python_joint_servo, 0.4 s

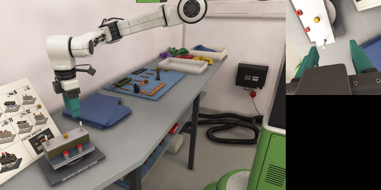R joints -13 76 -92 105 75 -92 52, 603 459 1035, 0 1 -100, 92 -40 0, 65. Torso joints 551. Base. Camera 36 898 1397, 47 -77 -42, -86 -51 -3
arm.servo_j([-0.235, 1.318, -1.605, 1.831, 1.313, -1.598, 0.904])
arm.gripper.move(0.065)
torso.move(0.551)
base.move(0.000, 0.000, 0.000)

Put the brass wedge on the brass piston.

arm.servo_j([0.050, 1.291, -1.666, 2.113, 1.285, -1.641, 1.049])
arm.gripper.move(0.032)
